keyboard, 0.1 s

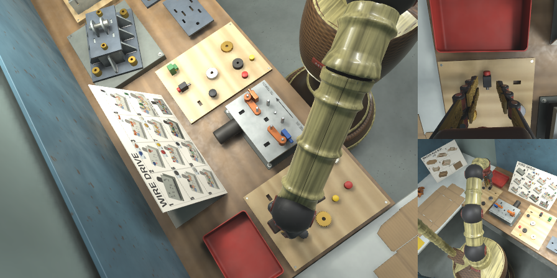R 60 943 64, -1 100 0, -55 0 83, 38. Camera 1007, -15 94 31, 99 15 0

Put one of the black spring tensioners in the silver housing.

> f8 s1
